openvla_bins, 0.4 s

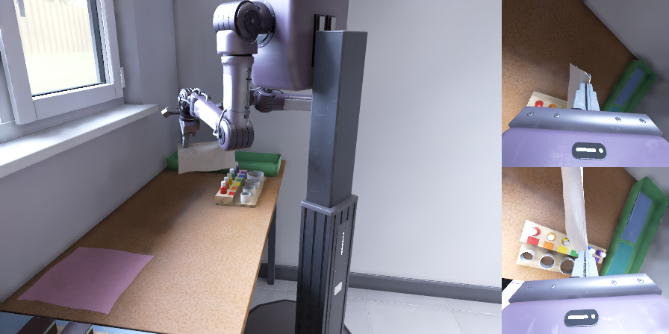R -81 -108 1486, -30 78 55, -27 -62 74, 2. L -262 -91 1436, -20 78 59, -27 -62 74, 2. Base. Camera 606, 1 -95 -33

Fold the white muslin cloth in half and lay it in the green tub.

128 128 127 128 128 128 7 128 128 127 128 128 128 7 193 66 83
